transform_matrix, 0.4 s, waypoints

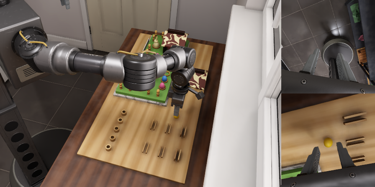R 489 -557 69, -1 0 -100, -80 -59 1, 39. L 409 290 210, 0 0 -100, 7 -100 0, 40. Camera -116 -1094 1006, 41 55 -73, 80 -60 0
right matrix: 0.595 -0.804 -0.007 0.489 -0.804 -0.595 -0.001 -0.557 -0.003 0.006 -1.000 0.069; gripper: 0.039
left matrix: 0.998 0.065 -0.002 0.409 0.065 -0.998 0.000 0.290 -0.002 0.000 -1.000 0.210; gripper: 0.040

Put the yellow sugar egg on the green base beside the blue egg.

right matrix: 0.594 -0.804 -0.006 0.489 -0.804 -0.594 -0.001 -0.558 -0.003 0.006 -1.000 0.036
left matrix: 0.998 0.066 -0.002 0.409 0.066 -0.998 0.000 0.290 -0.002 0.000 -1.000 0.210
